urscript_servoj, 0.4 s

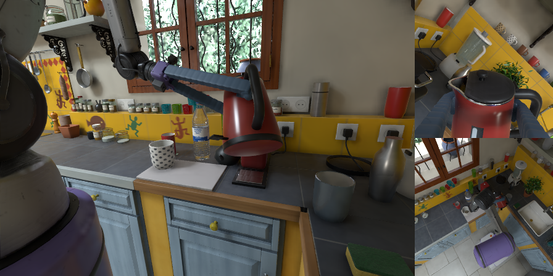R joints -14 29 135 108 -75 -55, 492 -274 329, 0 -94 -34, -78 -21 59, 131. Torso joints 263. Camera -69 -372 404, 89 35 -29, 36 -93 -5
servoj([-0.2370, 0.4975, 2.3638, 1.8930, -1.3031, -0.9606])
rq_move(80)
set_torso([0.263])

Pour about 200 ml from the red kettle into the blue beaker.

servoj([-0.0503, 0.5481, 2.4181, 1.7628, -1.2655, -0.8923])
rq_move(92)
